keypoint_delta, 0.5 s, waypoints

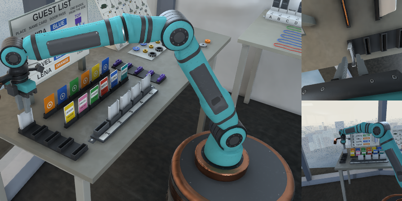R -416 787 1058, 0 100 0, 87 0 -50, 24. Camera 1666, 3 57 82, 100 -6 0

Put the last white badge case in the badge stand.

R500523500500499501500499501
